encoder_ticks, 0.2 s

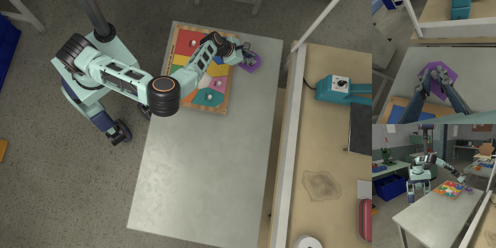R joints -15 71 63 108 44 -45 92, 353 585 84, 36 63 -69, 87 -49 0, 17. Torso joints 375. Camera 570 21 1164, -15 13 -98, 63 78 1
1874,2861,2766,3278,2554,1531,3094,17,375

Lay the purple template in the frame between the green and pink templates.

1857,2865,2779,3333,2548,1390,3208,0,375
